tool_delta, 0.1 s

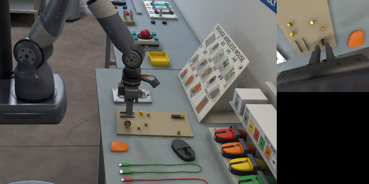R 31 827 1409, 0 100 0, 6 0 -100, 17. Base. Camera 1697, 4 46 88, 100 -8 0

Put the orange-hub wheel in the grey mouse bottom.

R499500516500500500499 B500500500
